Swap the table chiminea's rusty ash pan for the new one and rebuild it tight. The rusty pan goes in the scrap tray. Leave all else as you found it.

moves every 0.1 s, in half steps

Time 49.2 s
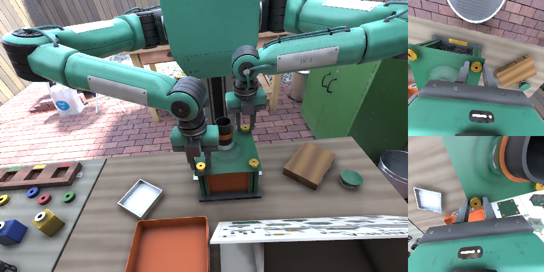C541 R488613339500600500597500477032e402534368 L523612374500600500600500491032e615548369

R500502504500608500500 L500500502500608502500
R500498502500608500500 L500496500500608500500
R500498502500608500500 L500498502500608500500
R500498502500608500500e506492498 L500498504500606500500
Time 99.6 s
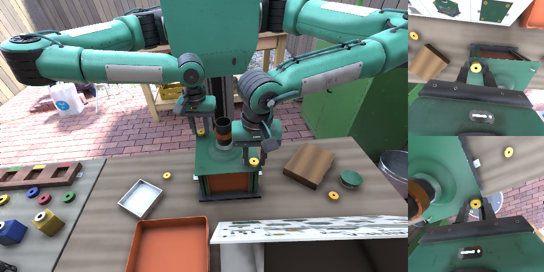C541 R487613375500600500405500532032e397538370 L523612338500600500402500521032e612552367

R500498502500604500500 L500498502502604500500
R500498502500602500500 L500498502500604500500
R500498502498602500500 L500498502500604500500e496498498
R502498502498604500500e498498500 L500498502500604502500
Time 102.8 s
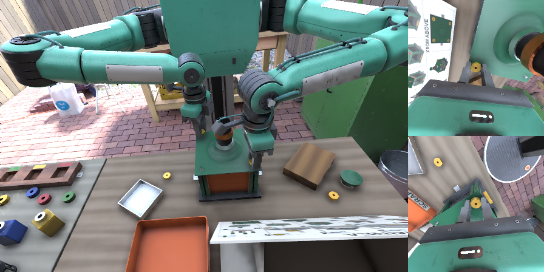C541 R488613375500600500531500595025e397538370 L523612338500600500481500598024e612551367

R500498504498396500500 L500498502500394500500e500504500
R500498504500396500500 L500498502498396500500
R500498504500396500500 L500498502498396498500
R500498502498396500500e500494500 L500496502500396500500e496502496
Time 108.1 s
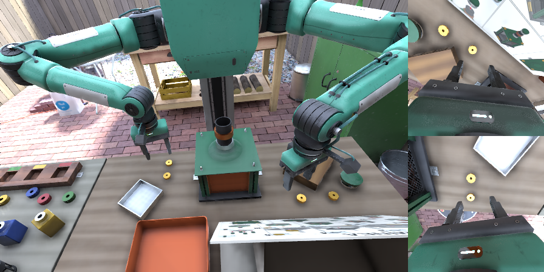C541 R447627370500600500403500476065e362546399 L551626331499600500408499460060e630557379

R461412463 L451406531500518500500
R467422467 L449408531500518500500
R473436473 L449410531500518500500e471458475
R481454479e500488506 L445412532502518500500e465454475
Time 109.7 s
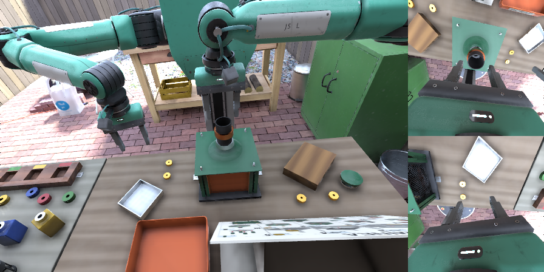C541 R438606360500600500403500476065e358537407 L505584357499600501400499501060e598536362

hold
hold
hold
R504498502
hold
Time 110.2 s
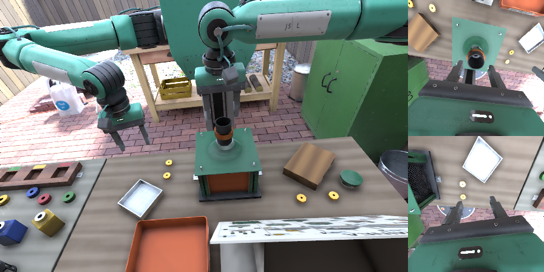C541 R438606360500600500403500476065e358537407 L505584357499600501400499501060e598536362

hold
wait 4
L504510502
L502522502
L502530502
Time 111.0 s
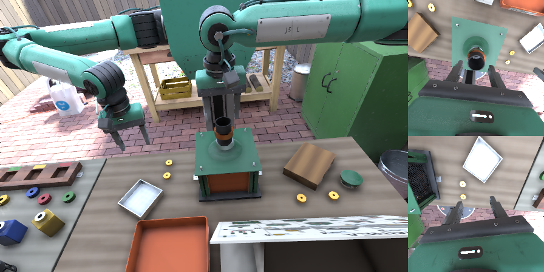C541 R438606360500600500403500476065e358537407 L505586357499600501400499501060e599537362

L502534502
L502532502498500500500
L502522502
hold
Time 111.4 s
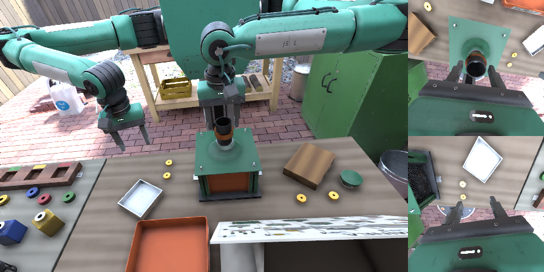C541 R438606360500600500403500476065e358537407 L505593357499600500400499501060e599541362

hold
hold
L502498502500500500460
L502500502500500500460
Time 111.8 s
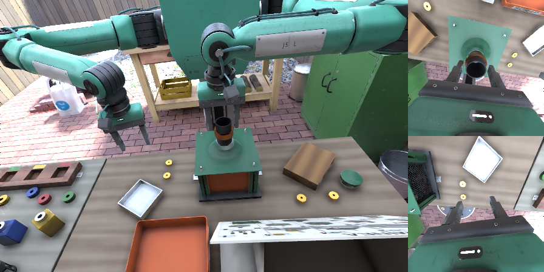C541 R438606360500600500403500476065e358537407 L505593357499600500400499501050e599541362

L502500502500500500460
L502500502500500500490
L502500502500500500490
L502500502500500500490
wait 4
R516498500500502500500 L502490502
R532498499 L502480502
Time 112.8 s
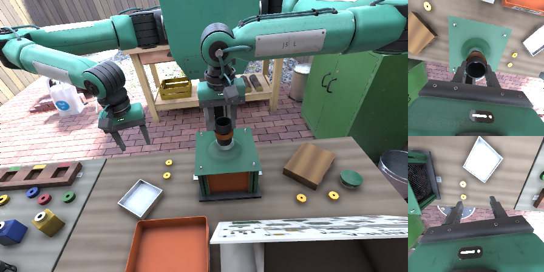C541 R439606360500600500403500477065e359537406 L505593357500600500400500501043e599541362

R554498500500504500500 L504468500
R572498500500508500500 L508462502
R592498499500510500500e564488422 L530458503
R606498495500510500500e579482414 L556464504
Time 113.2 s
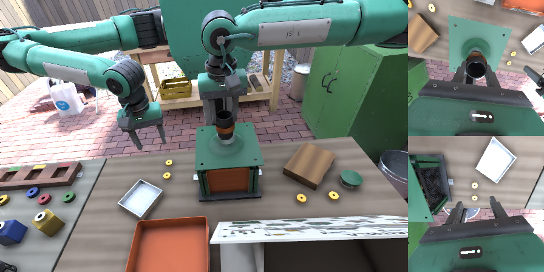C541 R454607359500600500402500482065e368536393 L508587357500600500400500501043e601538363

R614498495500510500500 L584478504
R614498495500512500500 L602488505e589502541
R612498497500512500500 L610492505e597502551
R610498497500512500500 L610494505e598504559
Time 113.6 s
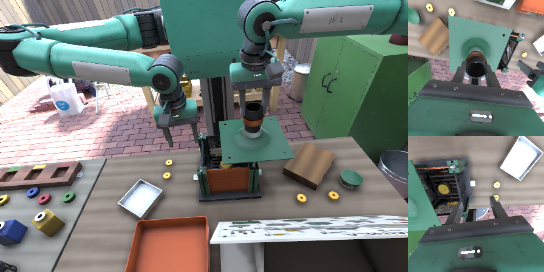C541 R478607358500600501400500490065e389533376 L528584357499600500400499501043e620538372

R608500497498512500500 L610494505e592508565
R602502495498510498500 L612492505e592510573
R586508497500508498500 L610494505e584510576
R566518498500508500500 L606494505e576512578
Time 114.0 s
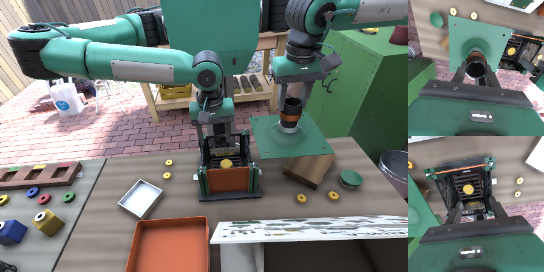C541 R501608357499600501400499498065e410533365 L553584358499600500400499501043e641540389

R536538501 L592494507e562512572
R510556502498502498500 L576494504e550506563
R498568502 L554494504
R496568500 L532492503
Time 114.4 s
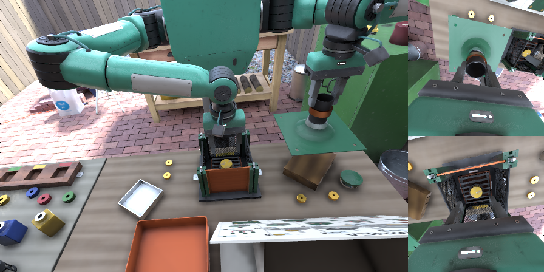C541 R506619357500600500400500501065e416540363 L571584359499600500400499501043e652542403

R496554502 L514494502
R498536502 L504494502
R498516502
R498502502
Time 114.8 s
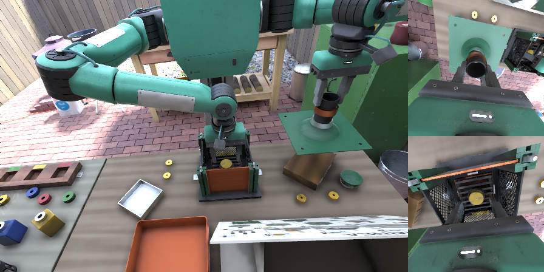C541 R506628357500600500400500501065e417545362 L574584359499600500400499501043e654542406

hold
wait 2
L496494502
R496498502 L494494502
R494498502 L494492502
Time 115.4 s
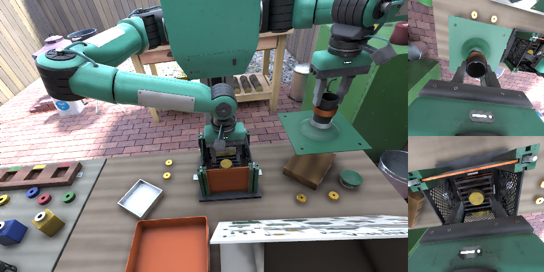C541 R506628357500600500400500501065e417545362 L573584359499600500400499501043e653542405

hold
hold
hold
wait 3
R498508504
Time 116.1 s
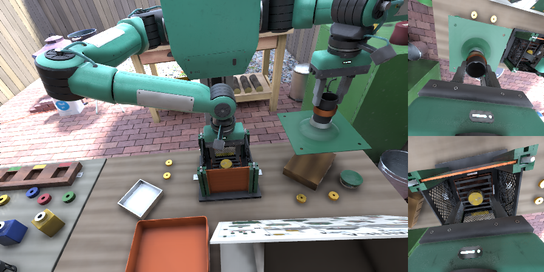C541 R505628357500600500400500501065e416545362 L573584359499600500400499501043e653542405

R498520504
R500532502
R500536502
R498530502
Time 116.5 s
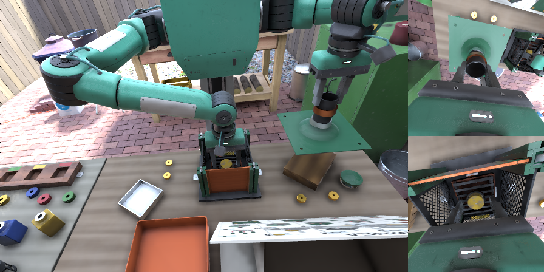C541 R506635357500600500400500501065e417549362 L573584359499600500400499501043e653542405

R498520502
hold
hold
R498498502
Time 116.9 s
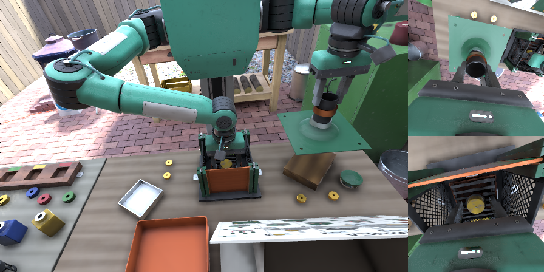C541 R506637357500600500400500501065e418551362 L573584359499600500400499501043e653542405

hold
R498498502500500500460
R498498504500498500460
R498498504500498500460
R498498502500500500490
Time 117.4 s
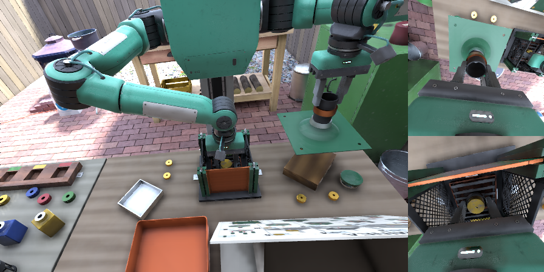C541 R506637357500600500400500500048e418551362 L573584359499600500400499501043e653542405

R498498502500500500490
R498498502500500500490
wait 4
R498488502
R498476502
R498456502
R498438504
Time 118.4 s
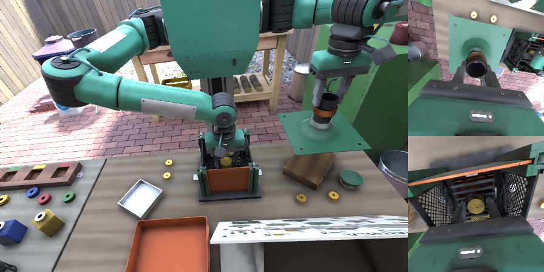C541 R506633357500600500400500500048e417548362 L573584359499600500400499501043e653542405

R500420504
R500406502e490444506
R498402502
R498406504
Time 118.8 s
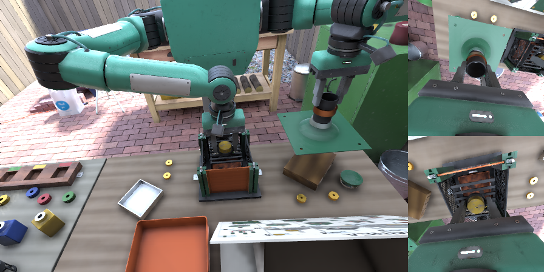C541 R506614357500600500400500500048e415537363 L573584359499600500400499501043e653542405

R492422504
R482442505
R456462509
R432478514
